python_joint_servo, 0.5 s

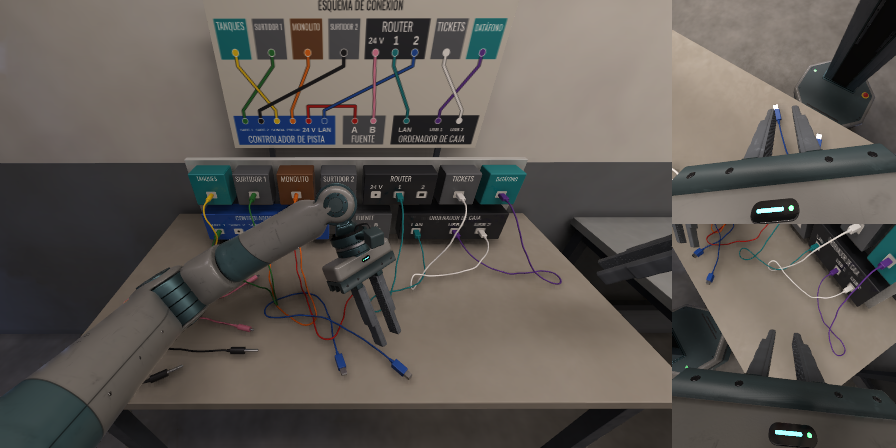R joints 102 92 -89 108 112 -74 -34, 502 -500 222, 35 42 -83, 76 -64 -1, 30. L joints 64 11 -60 100 98 -98 -54, 444 -96 119, -45 -36 -82, -64 77 1, 29. Torso joints 649. Base. Head 0 36. Camera 140 -2 591, 81 0 -59, 0 -100 0
right.servo_j([1.774, 1.613, -1.559, 1.891, 1.956, -1.291, -0.598])
right.gripper.move(0.030)
left.servo_j([1.113, 0.184, -1.046, 1.750, 1.706, -1.714, -0.936])
left.gripper.move(0.029)
torso.move(0.649)
base.move(0.000, 0.000, 0.000)
head.move(-0.002, 0.628)

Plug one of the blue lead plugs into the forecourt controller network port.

right.servo_j([1.796, 1.673, -1.503, 1.860, 1.883, -1.296, -0.420])
left.servo_j([1.085, 0.078, -1.122, 1.614, 1.643, -1.706, -1.093])
torso.move(0.645)
